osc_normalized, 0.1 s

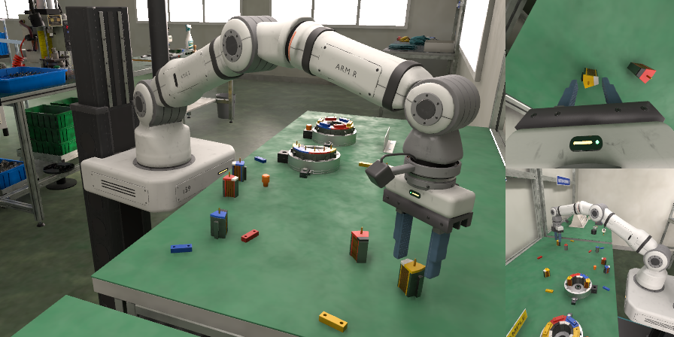R 761 -220 54, 0 0 -100, -88 48 0, 46. Base. Camera 848 -796 389, -50 79 -35, 84 54 1

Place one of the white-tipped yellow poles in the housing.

[-0.001, 0.000, -0.026, 0.000, 0.000, 0.000, 0.16, 0.000, 0.000, 0.000]
